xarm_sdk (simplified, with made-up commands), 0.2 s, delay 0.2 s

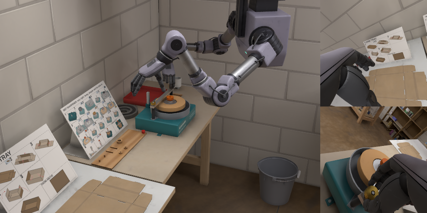R 383 -418 188, 0 0 -100, 2 100 0, 27, tips 15 24 124, 22 66 125, 5 67 125, -11 40 66, -27 38 60. L 593 425 527, 0 0 -100, -100 0 0, 96, tips 15 12 123, 26 -105 124, 5 -106 125, -16 -106 122, -40 -102 103. Base. Camera 725 1995 1202, -10 -90 -43, -99 12 -1
right.set_servo_cartesian([382.6, -418.0, 188.5, 179.8, 0.1, 178.7])
right.set_gripper_position(239)
right.move_thumb(15.1, 24.5, 124.2)
right.move_index(22.2, 66.2, 125.3)
right.move_middle(5.0, 66.7, 124.9)
right.move_ring(-11.3, 40.1, 66.1)
right.move_little(-27.1, 37.8, 59.6)
left.set_servo_cartesian([592.7, 424.6, 527.2, -180.0, 0.0, -90.0])
left.set_gripper_position(850)
left.move_thumb(15.1, 12.0, 123.1)
left.move_index(25.9, -105.4, 124.4)
left.move_middle(5.0, -106.2, 125.3)
left.move_ring(-16.1, -106.3, 121.7)
left.move_little(-39.7, -102.0, 103.2)
base.move(0.0, 0.0, 0.0)

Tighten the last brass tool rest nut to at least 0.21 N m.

right.set_servo_cartesian([382.7, -417.9, 188.4, 179.7, 0.1, 178.7])
right.set_gripper_position(58)
right.move_thumb(18.1, 56.2, 112.3)
right.move_index(21.1, 50.9, 120.2)
right.move_middle(5.0, 52.3, 118.7)
right.move_ring(-11.3, 40.1, 63.1)
right.move_little(-27.1, 37.8, 56.6)
left.set_servo_cartesian([592.7, 424.7, 527.3, -180.0, 0.0, -90.0])
left.move_thumb(15.0, 12.0, 123.1)
base.move(0.0, 0.1, 0.0)
